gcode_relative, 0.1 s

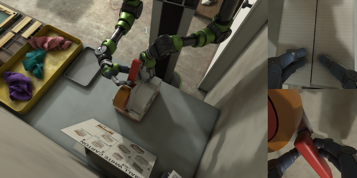R 472 -43 341, 18 96 21, -96 21 -16, 18, tips 0 -21 146, 12 9 144, -12 17 146. L 359 -21 170, 44 4 -90, -19 -97 -13, 24, tips 0 21 146, 12 -19 147, -12 -20 147. Base. Camera 838 112 1062, -40 -16 -90, -36 93 -1

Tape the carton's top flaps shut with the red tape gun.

T1 G91 G1 X-9.0 Y1.6 Z-0.6 A-0.2 B-0.7 C0.0 S3.0
T2 G91 G1 X0.0 Y0.0 Z0.0 A0.0 B0.0 C0.0 S36.3
